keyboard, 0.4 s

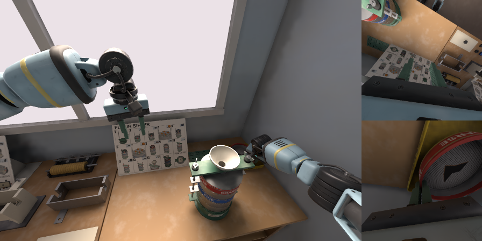R 454 647 497, 26 94 23, -64 -1 77, 4. L -152 274 320, -1 100 0, -93 -1 -37, 42. Base. Camera 697, 0 57 82, 100 0 0

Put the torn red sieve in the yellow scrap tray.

R> a1 f10 x4
